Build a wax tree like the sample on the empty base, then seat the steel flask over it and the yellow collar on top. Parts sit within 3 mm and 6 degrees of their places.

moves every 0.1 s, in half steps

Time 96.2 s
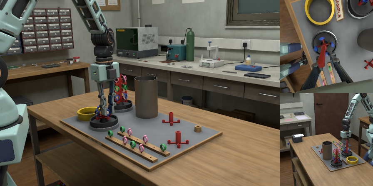C515 R466583509501600500573499569022e440451452

R500490500
R500488500
R500488500
hold
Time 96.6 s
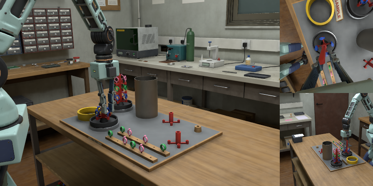C515 R466581509501600500573499569022e439450451

hold
R500498500498504501500
R499496502495506503500
R499496502
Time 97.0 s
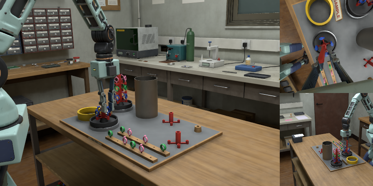C515 R466580509500600498574501567022e439451451

R500498500498502501500
hold
hold
hold
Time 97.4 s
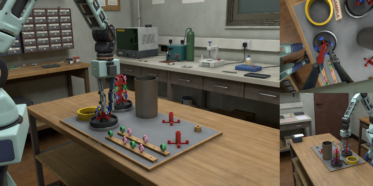C515 R466580509499600497575502566022e440451452

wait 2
R502506501502500501500
R502510501
R500510500
R500510500
